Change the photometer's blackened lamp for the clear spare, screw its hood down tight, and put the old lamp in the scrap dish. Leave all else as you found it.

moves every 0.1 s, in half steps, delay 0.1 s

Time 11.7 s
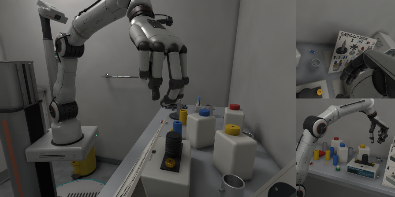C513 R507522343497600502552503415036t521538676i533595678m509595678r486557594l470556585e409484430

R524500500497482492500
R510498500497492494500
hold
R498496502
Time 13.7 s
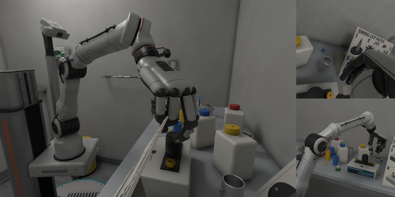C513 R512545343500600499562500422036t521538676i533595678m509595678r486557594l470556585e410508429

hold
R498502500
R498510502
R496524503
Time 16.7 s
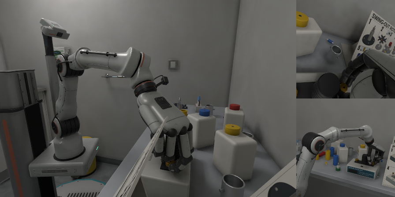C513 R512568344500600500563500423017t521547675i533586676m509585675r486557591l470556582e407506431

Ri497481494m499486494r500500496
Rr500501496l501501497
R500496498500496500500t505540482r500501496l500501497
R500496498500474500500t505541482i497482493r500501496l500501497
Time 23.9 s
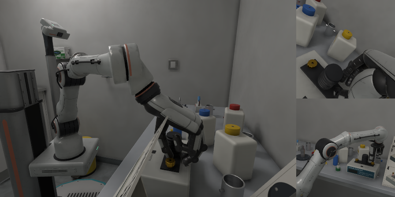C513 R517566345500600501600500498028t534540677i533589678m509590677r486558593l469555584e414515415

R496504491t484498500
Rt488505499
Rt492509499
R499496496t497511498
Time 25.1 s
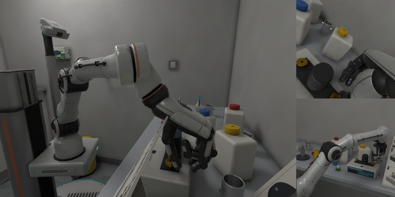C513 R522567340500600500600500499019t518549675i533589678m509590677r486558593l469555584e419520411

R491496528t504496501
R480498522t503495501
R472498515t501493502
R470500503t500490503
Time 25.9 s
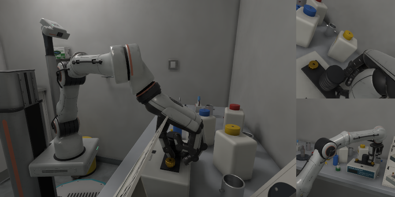C513 R517566346501600501600499499020t532547676i533589678m509590677r486558593l469555584e414514416

R494502469t484489501
R503502469t483497500
R514500477t486508498
R523500492t493510498
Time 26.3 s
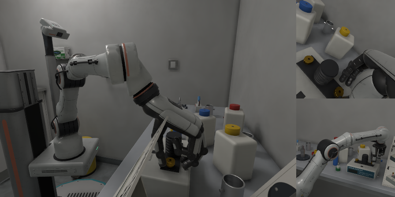C513 R517567340500600500600500498036t518532678i533589678m509590677r486558593l469555584e417518412

R525498504t497509498
R521496514t505507499
R514496524t508505500
R505496530t510504500
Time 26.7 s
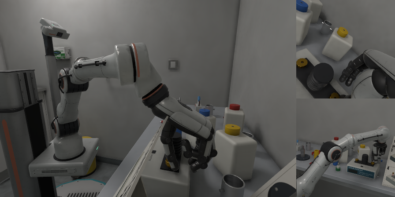C513 R522567341500600500600500499026t512542676i533589678m509590677r486558593l469555584e419520411

R492498532t511501501
R478500526t511496502
R471500518t508492503
R470500503t504489503
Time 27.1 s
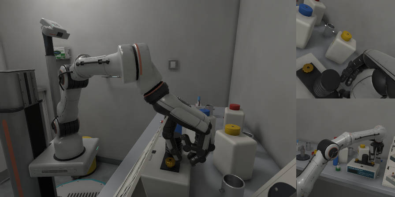C513 R521566347500600500600500499016t524552675i533589678m509590677r486558593l469555584e416515416

R472500491t499488503
R478500482t496489502
R486500476t493490501
R491500473t489492501
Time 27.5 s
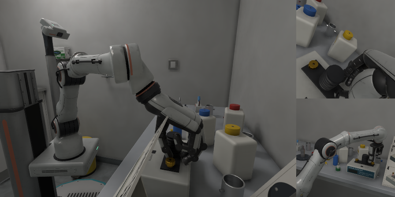C513 R517566346501600500600499499023t532545677i533589678m509590677r486558593l469555584e414514416

R497502470
R505502473t486504499
R515500481t487511498
R523498494t494512497
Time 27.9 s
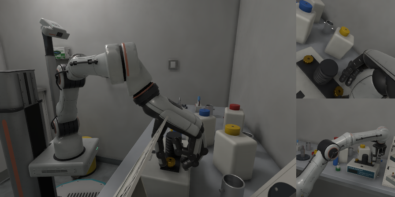C513 R517567340500600500600500498035t519533678i533589678m509590677r486558593l469555584e417518411

R525498504t498511498
R521498514t502508498
R514498524t503505499
R505496530t505502500
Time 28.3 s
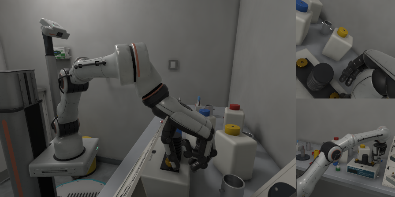C513 R522567341500600500600500499023t514545675i533589678m509590677r486558593l469555584e419520410

R491496530t506499501
R480498522t505496502
R472498513t504494502
R470500501t502491502
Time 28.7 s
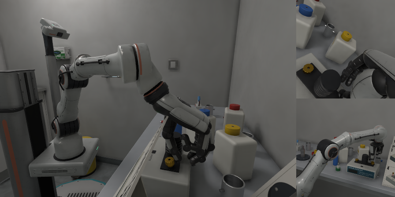C513 R521566347500600500600500499016t521552674i533589678m509590677r486558593l469555584e416515416

R472500491t500488503
R478500482t496488503
R483502475t493488503
R477502476t489486503
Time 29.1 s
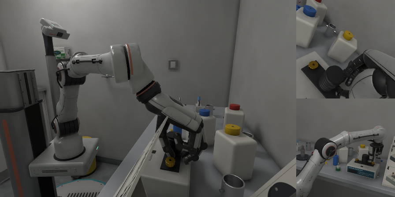C513 R517566346501600501600499499018t531550675i533589678m509590677r486558593l469555584e414515416

R466500482t485486502
R472500489t484493500
Rt495502499
Rt502507499r500500501
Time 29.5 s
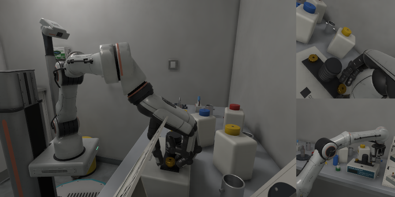C513 R512566343500600500600500498033t518535678i533589678m509590677r486558593l469555584e412513416

Rt504508499
hold
hold
Rt501501500
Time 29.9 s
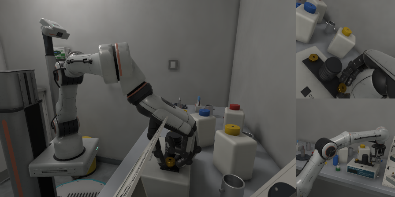C513 R512566343500600500600500499026t520542677i533589678m509590677r486557594l469555584e412513416

hold
Rt501505500i500495500m500496501
R498498502t501506500
Rt501501500i500494500m500495500
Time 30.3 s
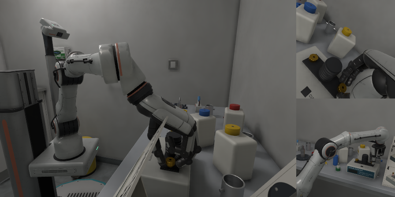C513 R512566343500600500600500499022t521543677i534587678m509588678r486557594l469555584e412513416

Ri500499499m500494499
Ri500500499m500494499
Rm500495500
R496498503t501509498i499496499m500499499
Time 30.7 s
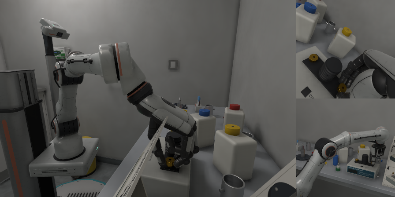C513 R512566343500600500600500499020t521542677i534586678m509582678r486557594l469555584e412513416

Rt501515496i499493499m500497498r500500496l501501497
Rl501501496
Rt501515496i499492498m499494497r500500496l502501496
R498496502r500500496l501501496
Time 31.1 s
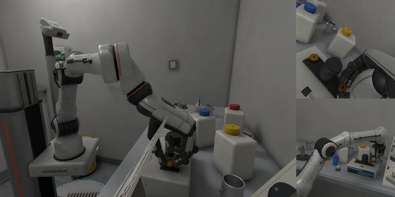C513 R512566343500600500600500499017t521545677i534586679m509583678r486557590l470556581e412513416

R498490502r500500496
R498484502r500501496l500500497
R498480502498500500500i498491497r500501496l500501497
R498484502t502515496r500501496l500501497
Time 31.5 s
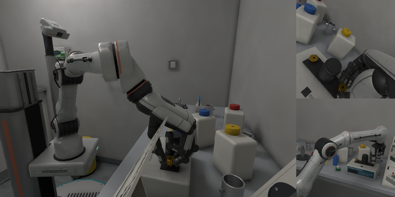C513 R512564343500600500600500499017t521545677i534585678m508582677r486558586l470557577e412513416

R498490502r499501496l500501497
Rt502516496r499501497l500501497
Rm500494498r499501497
Ri498490497r500502498l500501499
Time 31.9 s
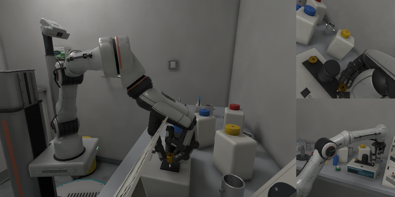C513 R512563343500600499600500499017t521546677i534585678m508582677r486559581l469558573e412513416

R494498501t502517495l500501499
R480498500m500493497r500502499
R463496499
R447496497i498489496
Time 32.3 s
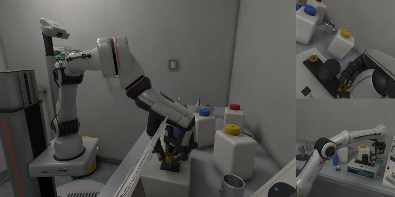C513 R509563343500600499600500499016t521546677i534585678m509582678r486561579l469560572e409512418

R438498497t502518495
R443502498
R457508500
R476516500
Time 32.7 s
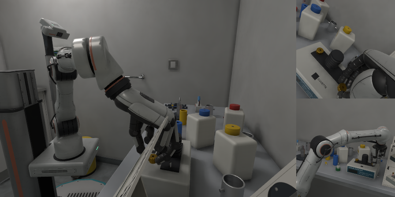C513 R499563342501600499600499499016t521546677i534585678m509582677r486561579l469560572e404508421

R490520502
R498520502
R500516502
hold
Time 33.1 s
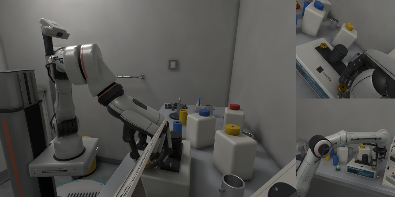C513 R496567342500600499600500499016t521546677i534585678m509582677r486561579l469560572e402508422

hold
hold
R498500502500502500500t501516495i498490497m500494497
R498500502500504500500t500507498i499496499m500497499
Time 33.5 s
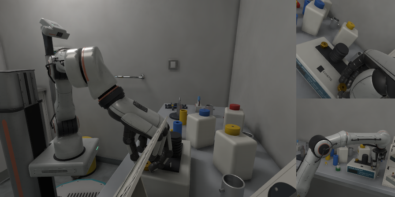C513 R496568342500600500600500499016t521546677i534585678m509582677r486561579l469560572e402508422

R498498502500502500500t500499500i500501500m500501500
R498498502500496500500t500499500i500501500
Rt500499500i500502500m500502500
Rt500498500i500502500m500502500
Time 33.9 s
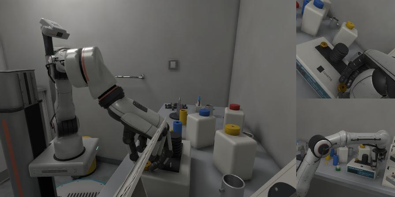C513 R496568342500600500600500498020t521544677i534587678m509583678r486561579l469560572e402508422

Rt500496500i500505500m500505500r500500501l500500501
R500496500t501492500i500508500m500512500r500499502l500499502
R500482500t501495500m500510500r500497509l501497507
R501464504t501498500m500506500r500498506l502495507
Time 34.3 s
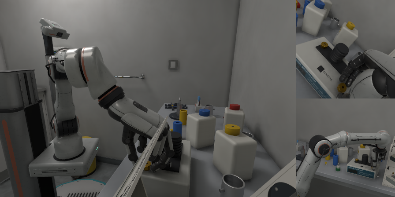C513 R496568342500600500600500499029t521540677i534592678m509589678r486561580l468559573e403508422

R506436513r500496506l501498507
R514416524498502500500r500499507l500500504
R523412535496504501500l500501504
R530420543496504499500
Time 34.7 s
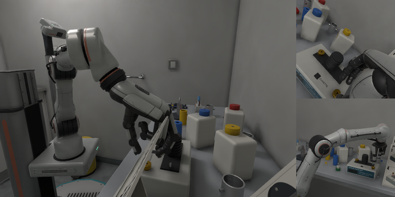C513 R497556344500600499600500498037t521537677i534596678m509595678r486556589l469556581e403508422

R539442556496504499500l501500502
R547466569495506497500r500500501
R555490579493508497500
R555510579493506497500
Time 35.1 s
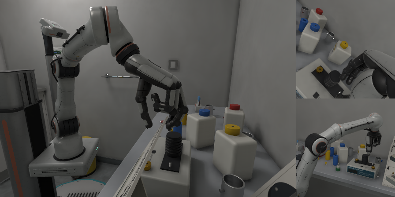C513 R508543358501600495600499493036t521537677i534596678m509595678r486557594l470556584e403505431

R547536569493506497500
R536560554495504497500
R528576542497502496500
R520580531497502496500
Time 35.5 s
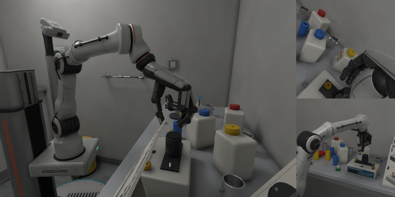C513 R518553372502600491599497490036t522537677i534596678m509595678r486557594l470556584e401503438

R509562519
R501540506
R496526501
R496522501
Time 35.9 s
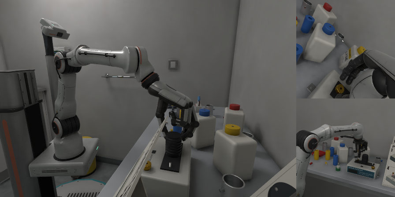C513 R520565375503599490599496489036t522537677i534596678m509595678r486557594l470556584e400502439

hold
R498502500
hold
hold
R502500498498504500500t500507500i499493500m500495501
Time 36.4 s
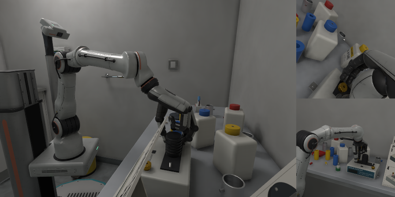C513 R520567375503599490599496489036t522537677i534596678m509595678r486557594l470556584e400502439

R505500495498508500500t500512500i499488500m500489501
Rt500502500i500498500m500499500
Rt501512497i499494498m500495497r500500498l500500499
Rt502526491i498489496m500491495r500500496l500500496
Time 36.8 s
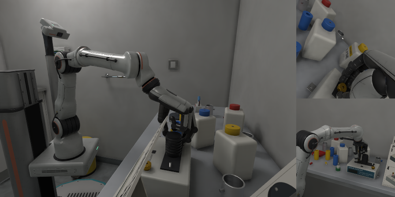C513 R521567374502599490599496485024t522543677i534589678m509589678r486557594l470556584e401502439

Rt504540484i497480493m499482492r500500496l501501496
Rt505542482i497480493m499484493r500500496l501501496
Rt505542481i497479492m499485493r500500496l501501497
Rr500500496l501501497
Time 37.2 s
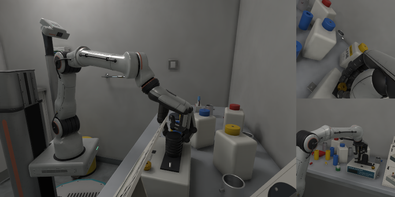C513 R520567374502599490599496485015t521548676i533586677m508583675r486557589l470557580e400502439

R502496500500496500500r500501496l500501497
R502496500500476502500i496479492m500487494r500501496l500501497
R502498500499454504500t505540482r500501496l500501497
R502498500499442506500t505539484m500488495r499501496l500501497
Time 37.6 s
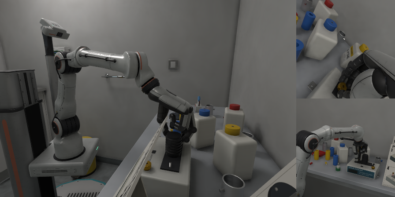C513 R520567374502599490600497493014t521548676i534586677m508583675r486558585l470558576e401503438

R502498502499434506500t505538484i496480493l500501497
R502498502499428508500t504537485i496481493m499489495r499502498
R500498502501430508500t504535486i497482494m499490496
R500498502503456506500t503533487i497482494m500491496r500502499
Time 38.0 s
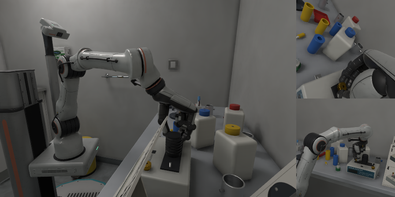C513 R521567374503599488591502541015t522548676i534586678m508582675r486559581l469559573e411508428

Rt503532488i497483494m500492497r500502499
R498498502500498502500t503531488m500493497
Ri497484494
Rt502523492i498488496m500495498
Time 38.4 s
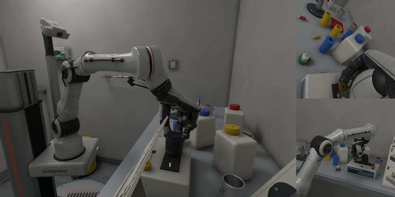C513 R521567374503599490582504558015t522548676i534586678m508582675r486561580l469559572e416512423

R498498502500502500500t501508498i499496499m500498499
R498498502500504500500t500499500i500501500m500501500
Rt500499500m500501500
R498498502498502500500t500499500i500502500m500502500
R498498502500528498500t500499500i500502500m500502500
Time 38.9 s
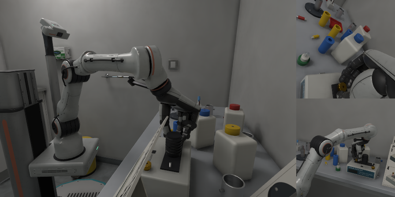C513 R521567374502599490583504556019t522545677i534588678m508583675r486561580l469559572e416512424

R498498500501560494500i500502500m500502500
R503496504501564492500t500500499
R513496506499550494500i500499500m500499500
R520498500497528496500t501501499m500499500
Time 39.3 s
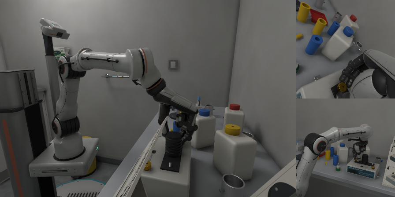C513 R522568374501600491598501521024t521542677i534590678m508586675r486561580l469559572e408506432

R519498491497510496500t502504499
R520498488t502508498r501500500l499500500
R522500488t501512498
R526500497t502514497
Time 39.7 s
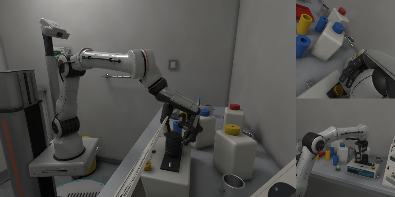C513 R525567372502599490599500513030t521535677i534588678m508585675r486561580l468559572e410507430

R528498509t503515497
R524498522t505513497r499500500l501500500
R516498530t506508499
R501498530t505503500
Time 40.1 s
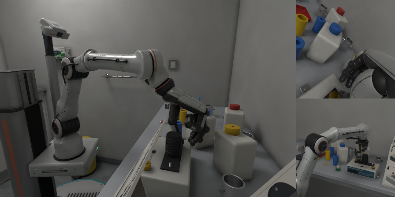C513 R531568373502599489599500513015t520550674i534588678m508585675r486561580l468559572e413508430

R489498528t504498501
R479496520t502496501
R474498511t501494501
R473498499t499493502
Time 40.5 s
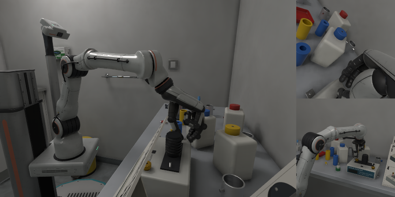C513 R529567378502599489599499513013t525552674i534588678m508585675r486561580l468559572e410506433

R476498488t498491502
R482498479t495489503
R487500474t492487503
R495500470t488486503
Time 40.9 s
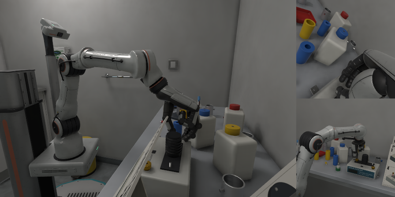C513 R525567378503599490599499513011t531554673i534588678m508585675r486561580l468559572e407505434

R498500466t485485503
R504502465t483484503
R510502464t481483503
R517504469t474484503
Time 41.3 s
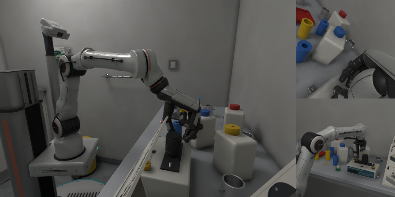C513 R526567376502600491599499512015t539550674i534588678m508585675r486561580l468559572e409506432

R518504476t470486502
R518506487t467490501
R513506496t464494500
R502506502t464499499
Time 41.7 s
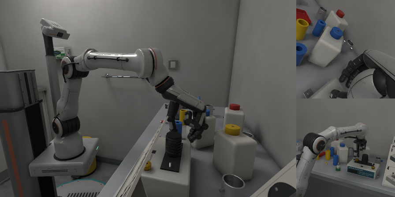C513 R531566377501600492599500511028t537537676i534588678m508585675r486561580l468559572e412508431

R488504502t468501498
R476502500t471498497
R468500502t486491499
R468498494t490487501
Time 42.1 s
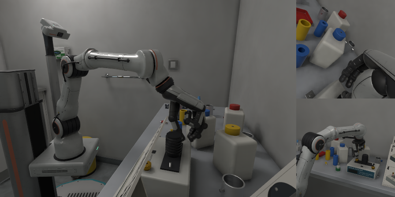C513 R529567379502599490599499512010t508555671i534588678m508585675r486561580l468559572e409506434

R470496483t497481504
R473494476t499475507
R481492471t500469508
R484492470t497464509
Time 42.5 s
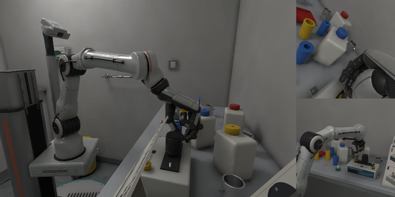C513 R526568378503599490599498514000t513566668i534588678m508585675r486561580l468559572e408506433

R488494470t499459509
R492496469t498455509
R499496472t497452509
R505498481t495450509
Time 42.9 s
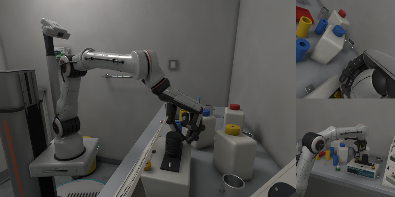C513 R528567374503599490599498513002t522563669i534588678m508585675r486561580l468559572e410507432

R511500502t503460505
R521500516t504504500m500502501r500498503l501499502
R517498525t504523499i499501500m501503502r500496505l501497507
R503498528t503528499m501504502r500497509l501498505
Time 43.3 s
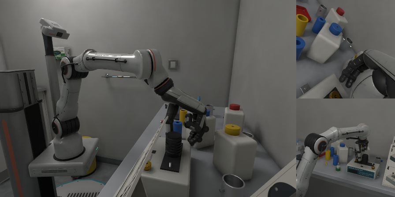C513 R530567373502599489599499513050t517515678i534588678m508585676r486560581l469559573e412508430

R494496532t508532498
R487496531t514532497r500501505l501500502
R481496528t519533496r500500502
R479496520t524533495l500500502
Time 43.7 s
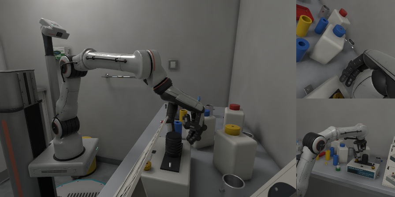C513 R528568375502599488599499514040t505528677i533589678m509589677r486558589l469557578e410507432

R484494513t527531494l500500502
R493494505t529530493
R500494500t528530492l501499501
R506496501t522531491l501499501
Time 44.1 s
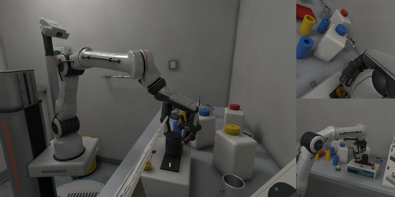C513 R523567374502599488599499514031t520537678i533589678m509589677r486557590l469557581e407505433

Rt515532490
R512498508502502500500t508532490
Rt505532490
Rt504533490
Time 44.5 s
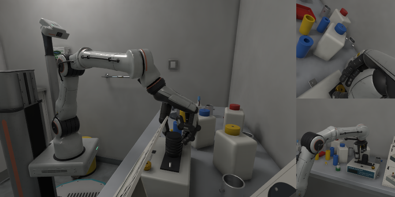C513 R523567374501599489599500514029t532539677i533589678m509589677r486557590l470556581e408506433

R513496506t502533489
R516496497t501534489
R523498492t499534489
R531498490t497535489
